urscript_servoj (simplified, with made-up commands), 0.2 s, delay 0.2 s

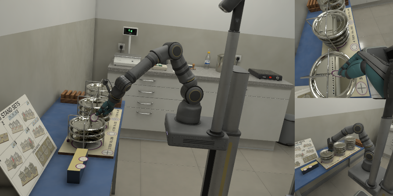R joints -11 26 20 102 133 -48 17, 537 154 991, 75 23 -62, -32 -69 -64, 0, tips 12 34 105, 14 42 105, 5 38 53. Torso joints 584. Base. Camera 352 1530 1511, -4 -96 -29, -99 1 10
servoj([-0.1941, 0.4594, 0.3535, 1.7750, 2.3244, -0.8307, 0.2938])
rq_move(255)
set_thumb([0.012, 0.034, 0.105])
set_index([0.014, 0.042, 0.105])
set_middle([0.005, 0.038, 0.053])
set_torso([0.584])
set_base([0.000, 0.000, 0.0000])

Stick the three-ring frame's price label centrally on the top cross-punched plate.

servoj([-0.1796, 0.4565, 0.3487, 1.7837, 2.3227, -0.8190, 0.2836])
rq_move(254)
set_thumb([0.016, 0.046, 0.100])
set_index([0.016, 0.031, 0.101])
set_base([0.000, 0.000, -0.0001])
